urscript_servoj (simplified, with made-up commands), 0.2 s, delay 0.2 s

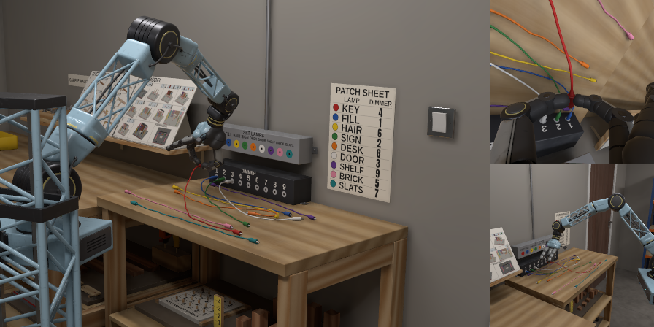R joints 27 38 21 85 16 53 -105, 839 -56 111, 18 40 -90, 4 91 41, 4, tips 0 -16 158, 30 126 156, 0 11 161, -30 126 155. Torso joints 409. Base. Camera -1297 -1089 573, 91 37 -19, 38 -93 1
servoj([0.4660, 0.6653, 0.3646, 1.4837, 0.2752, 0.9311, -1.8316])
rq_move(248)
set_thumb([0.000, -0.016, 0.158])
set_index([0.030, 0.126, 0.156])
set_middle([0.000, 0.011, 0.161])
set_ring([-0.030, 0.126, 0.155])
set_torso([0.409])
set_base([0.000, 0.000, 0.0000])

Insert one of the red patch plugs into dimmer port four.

servoj([0.4718, 0.7541, 0.2655, 1.4511, 0.4628, 0.7750, -1.7326])
rq_move(255)
set_thumb([0.000, 0.006, 0.141])
set_index([0.030, 0.126, 0.155])
set_middle([0.000, -0.024, 0.131])
set_ring([-0.030, 0.127, 0.155])
set_base([0.000, 0.000, -0.0003])
